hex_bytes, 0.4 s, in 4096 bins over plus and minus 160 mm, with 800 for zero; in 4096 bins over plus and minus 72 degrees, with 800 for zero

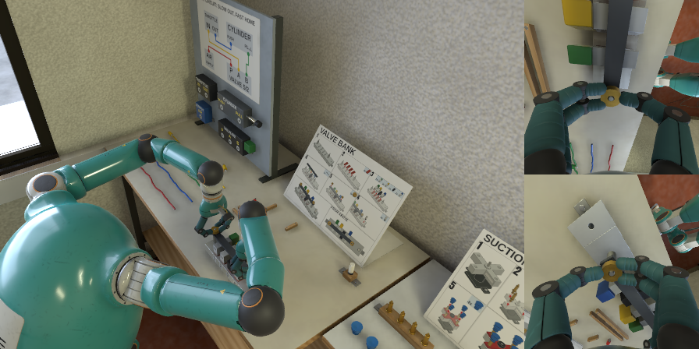R -17 972 794, 0 100 0, -100 0 -9, 15, tips 0 -19 129, 12 13 130, -12 14 130. L -139 972 965, 0 100 0, -79 0 -62, 15, tips 0 18 128, 12 -14 130, -12 -14 130. Base. Camera 1048, 1 61 79, 100 -1 0

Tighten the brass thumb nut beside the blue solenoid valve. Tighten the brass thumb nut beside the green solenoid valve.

81B7F880E803804908FFA8008008008008008008008008007F98028007FF80090EFFB800800800800800800800800800800800800
